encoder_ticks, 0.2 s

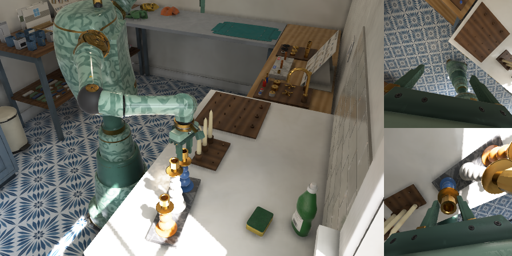R joints 54 80 -60 93 -128 100 20, 386 -516 191, 0 -1 -100, -63 -78 1, 43. L joints 133 42 -116 77 161 -124 74, 482 307 493, 1 0 -100, 0 -100 0, 110. Torso joints 510. Base. Camera 391 -1401 945, 2 81 -59, 100 -2 1
2657,2957,1361,3105,597,3182,2275,43,3564,2523,731,2924,3884,636,2893,110,510,0,0,2048

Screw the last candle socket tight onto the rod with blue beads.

2672,2959,1345,3107,601,3177,1982,43,3564,2523,731,2924,3884,636,2893,110,510,0,0,2048
